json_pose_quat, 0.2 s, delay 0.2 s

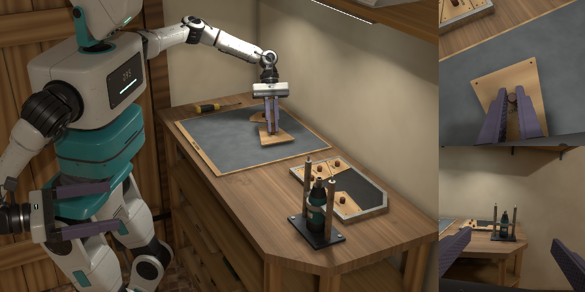R 264 -365 248, 81 58 -7, 58 -81 -6, 128. L 458 463 45, 20 -55 -81, -93 -35 1, 14. Camera 802 -1203 925, -27 83 -49, 95 30 -3
{"right": {"position": [0.264, -0.365, 0.248], "rotation": [0.230, -0.702, -0.204, -0.642], "gripper": 0.128}, "left": {"position": [0.458, 0.463, 0.045], "rotation": [0.176, 0.784, -0.540, 0.250], "gripper": 0.014}}

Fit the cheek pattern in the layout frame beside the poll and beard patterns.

{"right": {"rotation": [0.230, -0.702, -0.205, -0.642]}, "left": {"position": [0.482, 0.444, 0.093], "rotation": [0.152, 0.829, -0.466, 0.267], "gripper": 0.000}}
